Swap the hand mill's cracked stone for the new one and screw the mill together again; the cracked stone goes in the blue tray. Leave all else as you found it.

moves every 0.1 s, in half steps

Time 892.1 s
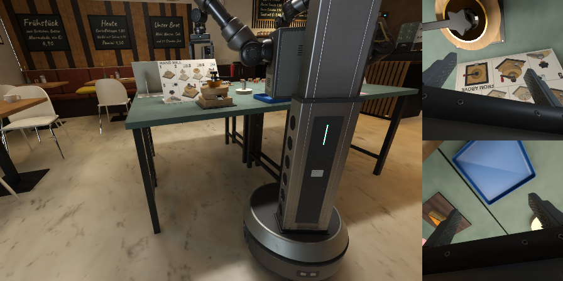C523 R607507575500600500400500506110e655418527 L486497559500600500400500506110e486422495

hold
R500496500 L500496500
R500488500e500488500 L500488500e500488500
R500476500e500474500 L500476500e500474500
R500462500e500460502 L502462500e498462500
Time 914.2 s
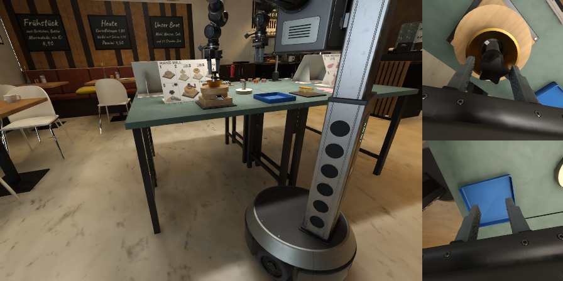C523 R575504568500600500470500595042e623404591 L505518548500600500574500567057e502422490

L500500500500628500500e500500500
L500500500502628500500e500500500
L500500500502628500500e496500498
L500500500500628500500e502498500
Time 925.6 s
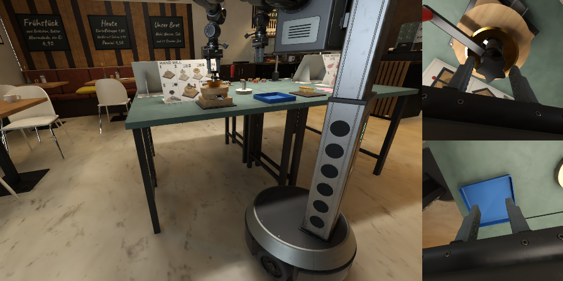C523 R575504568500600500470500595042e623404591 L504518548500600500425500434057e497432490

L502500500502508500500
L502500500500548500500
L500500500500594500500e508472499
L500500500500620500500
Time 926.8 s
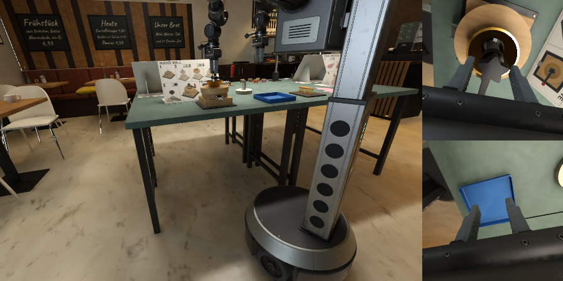C523 R575504568500600500470500595042e623404591 L505518548500600500475500597057e502421490

L500500500502628500500
L500500500502628500500e500498500
L500498500500628502500e500500500
L500498500500628502500e500502500
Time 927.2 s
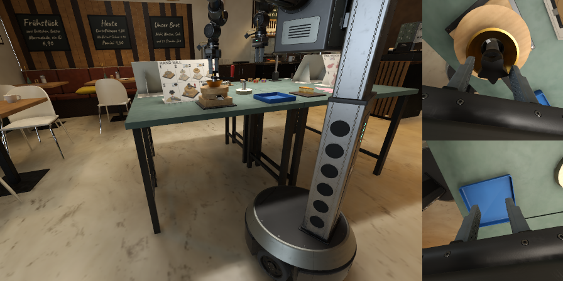C523 R575504568500600500470500595042e623404591 L504518548500600500558500581057e502421490

L500500500500628500500e500500500
L500502500500630500500e502498500
L500500500500628500500e500500500
L502500498500628500500e498500498
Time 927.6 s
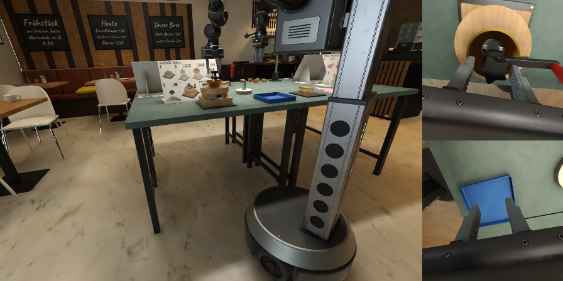C523 R575504568500600500470500595042e623404591 L504518548500600500600500508057e503421490

L500498500500628500500e496502498
L500500500500628500500e500500500
L500500500500626500500e502498500
L500500500500628500500e502498500
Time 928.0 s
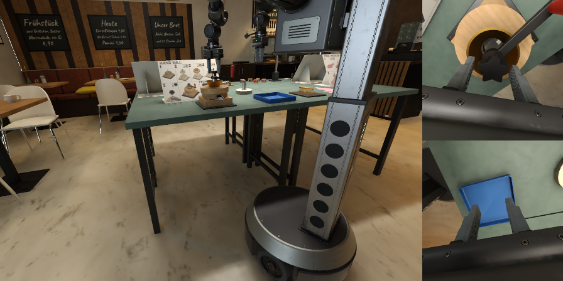C523 R575504568500600500470500595042e623404591 L505518548500600500570500428057e502421490

L500500500500628500500e500500500
L500500500500628500500
L500500498500620500460
L500498500500578500460
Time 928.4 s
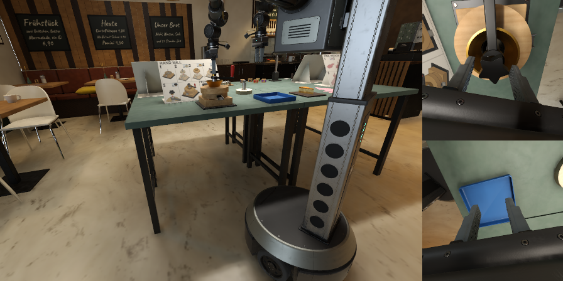C523 R575504568500600500470500595042e623404591 L505518548500600500492500400055e504419490

L500498500500534500460
L502500500500506500490
L506498502500492500490
L508498503500452500490
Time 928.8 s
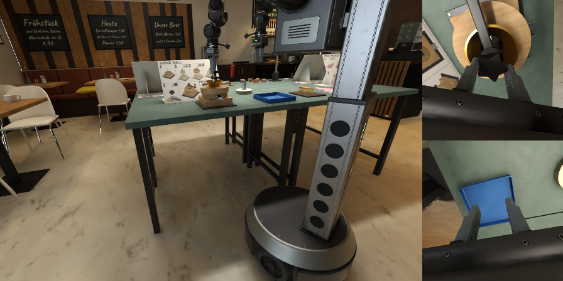C523 R574504568500600500470500595042e623404591 L504518548500600500478500402042e505418490

L506498502502406498490
L506498504502376498490
L506498504502370498500
L506498506502368498500
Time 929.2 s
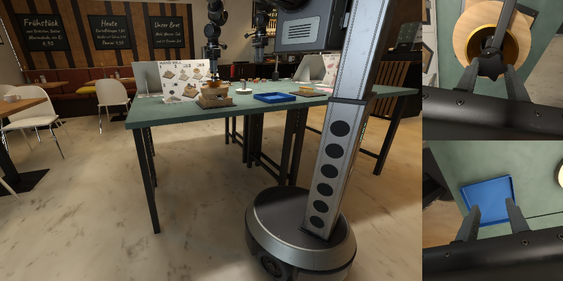C523 R574504567500600500470500595042e623404591 L504518547500600500547500412041e501423490

L503498508502370500500
L501498510502368500500
L499498510502368500500
L497498510502368500500e494516500
